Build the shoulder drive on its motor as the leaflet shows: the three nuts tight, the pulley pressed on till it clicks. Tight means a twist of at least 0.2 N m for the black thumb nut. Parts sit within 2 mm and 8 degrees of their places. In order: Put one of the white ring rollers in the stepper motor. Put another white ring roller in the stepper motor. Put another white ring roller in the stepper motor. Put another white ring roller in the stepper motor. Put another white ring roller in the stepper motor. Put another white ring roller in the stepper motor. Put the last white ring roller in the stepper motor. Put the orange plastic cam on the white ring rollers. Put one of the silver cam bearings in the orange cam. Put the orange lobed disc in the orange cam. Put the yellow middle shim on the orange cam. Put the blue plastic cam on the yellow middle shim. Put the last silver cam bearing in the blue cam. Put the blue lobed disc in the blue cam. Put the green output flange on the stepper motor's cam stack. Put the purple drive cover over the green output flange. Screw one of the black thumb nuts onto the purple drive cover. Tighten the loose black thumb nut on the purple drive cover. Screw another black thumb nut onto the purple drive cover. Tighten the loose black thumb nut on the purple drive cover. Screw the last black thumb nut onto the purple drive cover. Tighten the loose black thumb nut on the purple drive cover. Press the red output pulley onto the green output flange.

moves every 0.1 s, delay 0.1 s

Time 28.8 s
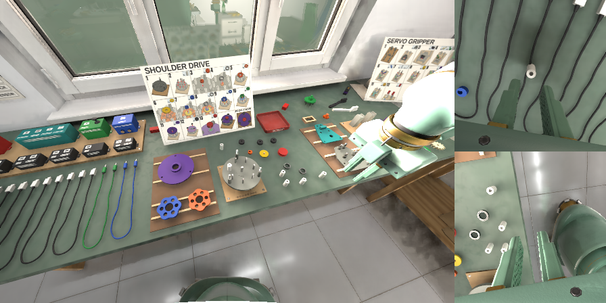C552 R580585299500600500534501406020e635535252 L314608277500600500594500533026e362535225 E500551

hold
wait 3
Le501495502
hold
Le500493504
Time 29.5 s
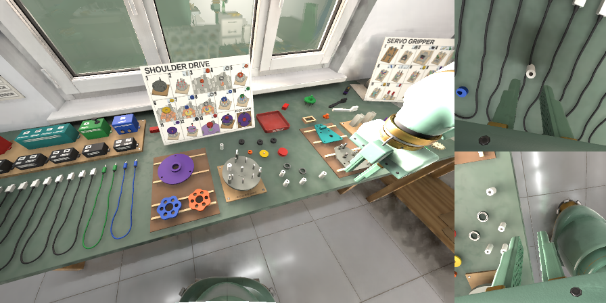C552 R581585299500600500534500406020e635535252 L314608277500600500594500533026e362534226 E500551

hold
Le500492505
Le501489506
Le501490506
